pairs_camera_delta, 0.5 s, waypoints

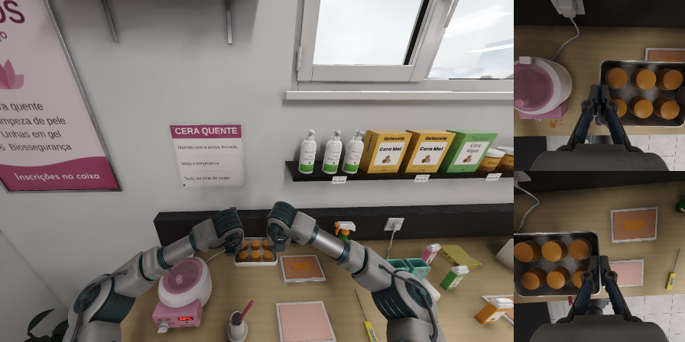R 69 282 625, 0 71 70, 100 -1 1, 2. L -78 285 622, 0 65 76, 100 -1 1, 2. Base. Head 0 25. Camera 1635, 0 -90 -43

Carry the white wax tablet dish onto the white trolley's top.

R: position x=+4 y=+0 z=-2 rotation rx=+0.2 ry=+0.2 rz=+0.2 grip=-2 | L: position x=+2 y=+0 z=-3 rotation rx=+0.2 ry=-0.2 rz=+0.5 grip=-2 | base forward=-50 left=-8 turn_left=-12.9 | head pan=+0.0 tilt=+0.1
